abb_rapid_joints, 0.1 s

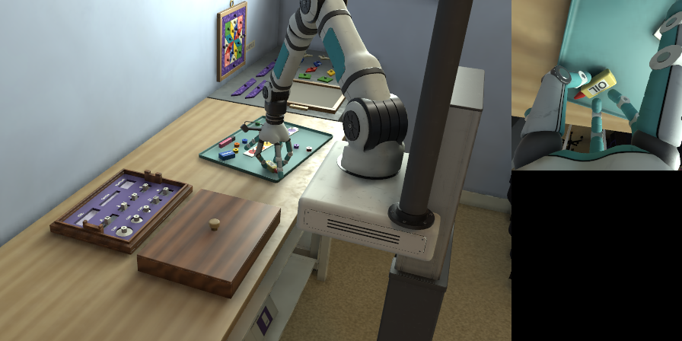R joints 47 48 100 0 32 82, 424 -394 31, -1 0 -100, -63 -78 0, 40, tips 0 -28 146, 113 -37 129, 16 22 147, -16 22 146, -111 -37 130. Torso joints 733. Base. Camera -78 1132 866, 30 -83 -48, -93 -36 4
MoveAbsJ [47.2,48.2,99.9,-0.4,32.2,82.3], vmax, fine, tool0;
g_MoveTo 39.7;
Set_thumb [0.0,-28.0,146.4];
Set_index [112.5,-36.6,129.4];
Set_middle [16.3,22.5,146.6];
Set_ring [-16.4,22.4,146.5];
Set_little [-111.5,-36.5,130.4];
Set_torso [732.7];
Set_base [0.0,0.0,0.0];

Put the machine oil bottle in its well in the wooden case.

MoveAbsJ [47.2,49.0,99.5,-0.3,31.6,82.2], vmax, fine, tool0;
g_MoveTo 40.2;
Set_thumb [0.0,-27.9,146.4];
Set_index [112.4,-36.7,129.5];
Set_middle [16.9,22.9,146.6];
Set_ring [-16.1,23.1,146.6];
Set_little [-113.6,-36.6,128.4];
Set_base [0.0,-0.2,0.0];
